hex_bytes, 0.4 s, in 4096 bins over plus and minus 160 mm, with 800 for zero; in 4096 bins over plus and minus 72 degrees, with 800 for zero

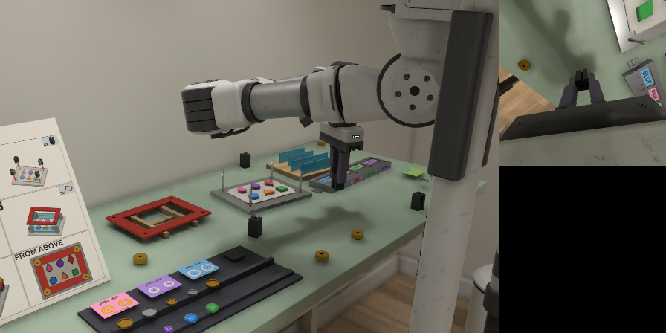R 213 410 1181, 1 100 0, -40 1 92, 21. Base. Camera 499, 1 32 95, 100 -3 0

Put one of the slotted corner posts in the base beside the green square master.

932BF86A97ED80C6C9E33800800800
